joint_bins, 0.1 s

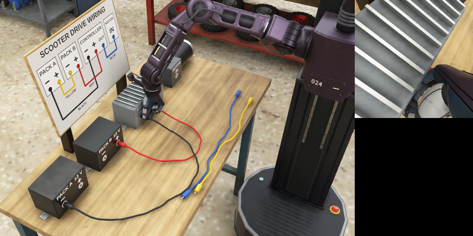R joints -41 115 -14 81 -55 44 -14, 363 -559 44, 57 -7 -82, -82 0 -57, 14, tips 11 25 104, 17 52 105, 6 52 105, -9 36 47, -19 35 43. Torso joints 659. Base. Camera 1261 106 1072, -63 -37 -68, -50 86 0

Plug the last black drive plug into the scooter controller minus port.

128 128 128 128 128 128 128 74 128 126 128 130 130 128 128 130 128 128 128 129 128 128 130 128 128 128 128
